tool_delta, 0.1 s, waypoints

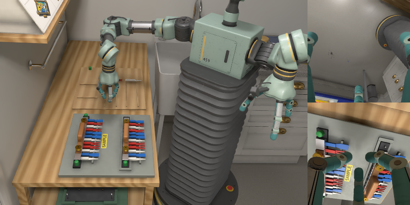R -159 861 1265, 0 100 -1, 97 0 -25, 27, tips 0 -22 147, 19 11 146, -19 11 146. L 390 558 755, 0 100 0, -81 0 59, 142, tips 0 82 147, 71 -41 147, -71 -41 147. Base. Camera 1818, 4 57 82, 100 -7 0

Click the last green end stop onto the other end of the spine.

R603435505500500498499t500501500i500500500m501500499 L500500500 B500500500
